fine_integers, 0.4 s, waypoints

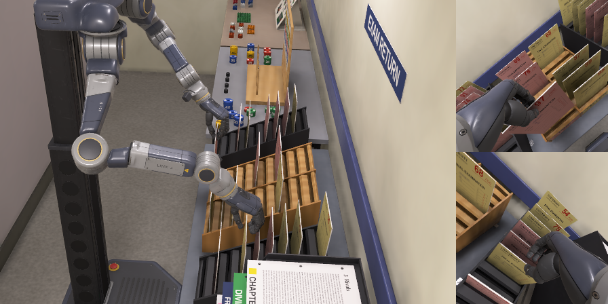R 492 -381 995, 0 0 -100, 99 10 0, 14, tips 15 32 124, 21 61 125, 4 61 125, -12 62 122, -28 64 109. L 375 109 996, 0 -11 -99, -98 19 -2, 0, tips 15 -40 124, 21 -54 126, 5 -52 123, -13 -49 121, -28 -51 110. Base. Camera 471 -1627 2014, -3 85 -53, 100 5 3
49211,-38129,99546,-21010,-23312,12,1364,1495,3215,12396,2110,6091,12519,362,6067,12463,-1249,6190,12165,-2795,6411,10911,37456,10900,99638,19542,-23592,1326,0,1526,-4018,12392,2140,-5443,12581,453,-5213,12345,-1275,-4873,12119,-2760,-5106,10960,0,0,0

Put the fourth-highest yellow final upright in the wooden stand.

48833,-38144,97118,-21012,-23309,29,1359,1505,3234,12402,2108,6097,12518,364,5995,12446,-1302,6188,12195,-2789,6417,10909,37592,11102,97106,19554,-23683,1301,0,1522,-4932,12087,2010,-4844,12353,460,-5018,12237,-1248,-4742,12054,-2753,-5103,10961,6,0,0
